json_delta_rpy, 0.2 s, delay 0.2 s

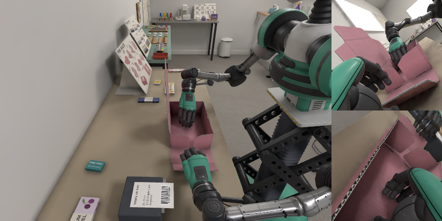R 441 -41 18, 10 2 -100, -2 100 2, 39, tips 15 21 124, 21 75 125, 4 75 125, -13 75 122, -27 77 109. L 442 253 50, 10 -69 -72, -9 71 -69, 37, tips 15 -21 124, 21 -73 125, 4 -73 125, -12 -74 122, -28 -76 109. Base. Camera 530 701 560, 2 -84 -55, -100 -2 0

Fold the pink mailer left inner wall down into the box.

{"right": {"grip": 0.43, "thumb": {"thumb_x": -0.1, "thumb_y": -1.3, "thumb_z": 0.6}}, "left": {"grip": 0.26, "thumb": {"thumb_x": 0.0, "thumb_y": -1.3, "thumb_z": 0.0}, "index": {"index_x": 0.0, "index_y": 2.4, "index_z": 0.0}, "middle": {"middle_x": 0.0, "middle_y": 2.4, "middle_z": 0.0}, "ring": {"ring_x": 0.0, "ring_y": 2.4, "ring_z": 0.0}, "little": {"little_x": 0.0, "little_y": 1.9, "little_z": 0.0}}}
